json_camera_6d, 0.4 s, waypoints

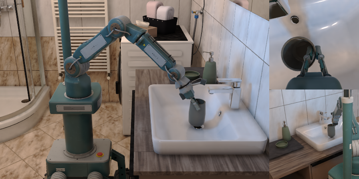R 309 87 1577, 54 83 11, -26 29 -92, 6. Base. Camera 787, -1 -92 -39
{"arm": {"position": [0.309, 0.087, 1.577], "rotation": [0.801, -0.469, -0.372, -0.259, 0.289, -0.922], "gripper": 0.006}, "base": [0.000, 0.000, 0.000]}

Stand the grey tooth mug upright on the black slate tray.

{"arm": {"position": [0.274, 0.019, 1.595], "rotation": [0.813, -0.499, -0.301, -0.162, 0.303, -0.939], "gripper": 0.000}, "base": [0.000, 0.000, 0.000]}
